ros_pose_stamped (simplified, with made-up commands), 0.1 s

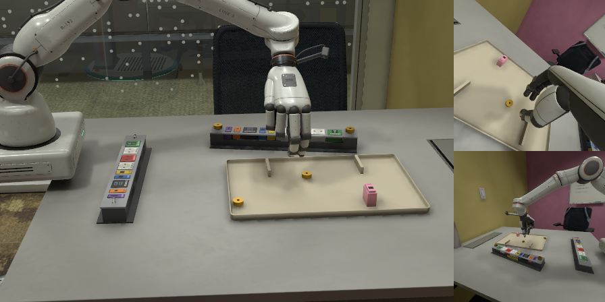R 740 -118 97, -2 0 -100, -2 -100 0, 36, tips 21 38 177, 34 95 178, 9 95 178, -14 57 94, -30 56 84. Base. Camera 442 -1548 741, 8 91 -41, 100 -10 -2
pose: {position: {x: 0.7399, y: -0.1182, z: 0.0973}, orientation: {x: 1.000, y: -0.012, z: -0.010, w: 0.001}}
gripper: {position: 0.0363}
thumb: {thumb_x: 0.0213, thumb_y: 0.0376, thumb_z: 0.1767}
index: {index_x: 0.0340, index_y: 0.0951, index_z: 0.1780}
middle: {middle_x: 0.0091, middle_y: 0.0952, middle_z: 0.1778}
ring: {ring_x: -0.0141, ring_y: 0.0568, ring_z: 0.0942}
little: {little_x: -0.0303, little_y: 0.0558, little_z: 0.0842}
base: {forward: 0.0000, left: 0.0000, turn_left: 0.000}

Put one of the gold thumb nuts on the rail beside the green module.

pose: {position: {x: 0.7705, y: -0.1212, z: 0.0758}, orientation: {x: 0.999, y: 0.036, z: 0.002, w: 0.001}}
gripper: {position: 0.0360}
thumb: {thumb_x: 0.0214, thumb_y: 0.0373, thumb_z: 0.1767}
index: {index_x: 0.0340, index_y: 0.0953, index_z: 0.1780}
middle: {middle_x: 0.0091, middle_y: 0.0948, middle_z: 0.1783}
ring: {ring_x: -0.0142, ring_y: 0.0569, ring_z: 0.0944}
little: {little_x: -0.0303, little_y: 0.0560, little_z: 0.0844}
